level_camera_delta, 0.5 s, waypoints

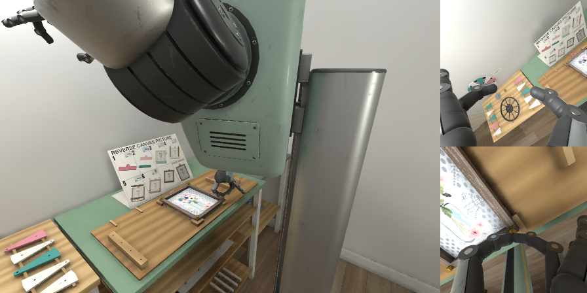R 24 559 901, -1 100 2, 92 0 39, 0, tips 0 -9 129, 23 102 130, 0 5 130, -23 101 130. L -380 -55 561, -54 65 53, 83 52 21, 53, tips 0 36 132, 23 -103 129, 0 -34 134, -23 -102 129. Base. Camera 611, 0 32 95, 100 -2 0

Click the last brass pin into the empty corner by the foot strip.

R501519500500500500501t500516488i500491508m500475481r500488509 L500500499500500500501t500500500i500501501m500500500r500500500 B500500500
